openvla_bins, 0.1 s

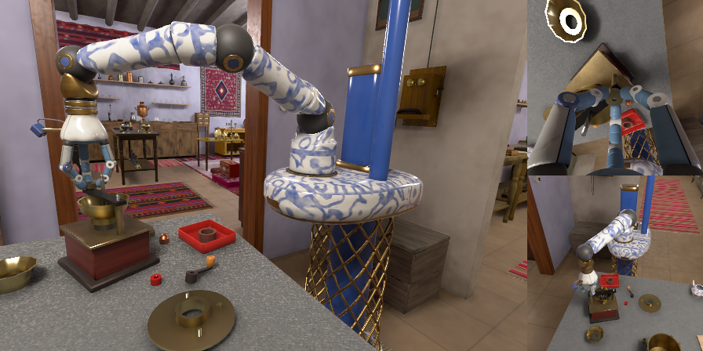R -397 14 637, -2 98 21, 35 -19 92, 20, tips 0 -19 146, 14 8 146, -16 11 146. Base. Camera 1140, 4 -98 -22

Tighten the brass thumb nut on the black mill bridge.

128 128 128 128 162 134 9 128 128 128 128 128 128 128 128 128 128 128 128
